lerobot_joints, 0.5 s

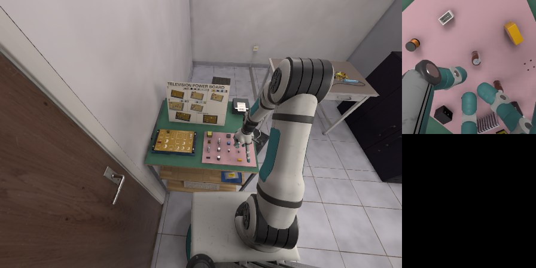R joints 9 37 118 2 24 -96, 505 -69 80, 0 1 -100, 9 100 1, 19, tips 0 -18 146, 113 -37 129, 11 14 147, -10 14 146, -112 -36 130. Torso joints 761. Base. Camera 15 185 897, 58 -1 -82, -2 -100 0
{"j1.pos": 9.4, "j2.pos": 37.5, "j3.pos": 118.0, "j4.pos": 2.1, "j5.pos": 24.4, "j6.pos": -96.1, "grip.pos": 12, "thumb_x.pos": 0.0, "thumb_y.pos": -17.8, "thumb_z.pos": 146.3, "index_x.pos": 112.9, "index_y.pos": -36.6, "index_z.pos": 129.1, "middle_x.pos": 10.7, "middle_y.pos": 14.0, "middle_z.pos": 146.6, "ring_x.pos": -10.0, "ring_y.pos": 14.3, "ring_z.pos": 146.4, "little_x.pos": -112.1, "little_y.pos": -36.4, "little_z.pos": 129.7, "t1.pos": 760.7, "forward.pos": 0.0, "left.pos": 0.0, "turn_left.pos": 0.0}

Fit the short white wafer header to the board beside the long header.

{"j1.pos": 18.1, "j2.pos": 39.6, "j3.pos": 118.3, "j4.pos": 1.1, "j5.pos": 22.2, "j6.pos": -103.7, "grip.pos": 12, "thumb_x.pos": 0.0, "thumb_y.pos": -17.0, "thumb_z.pos": 146.3, "index_x.pos": 112.9, "index_y.pos": -36.6, "index_z.pos": 129.3, "middle_x.pos": 10.9, "middle_y.pos": 14.1, "middle_z.pos": 146.6, "ring_x.pos": -10.1, "ring_y.pos": 14.3, "ring_z.pos": 146.4, "little_x.pos": -112.4, "little_y.pos": -36.4, "little_z.pos": 129.4, "t1.pos": 760.7, "forward.pos": 0.1, "left.pos": 0.1, "turn_left.pos": 0.0}
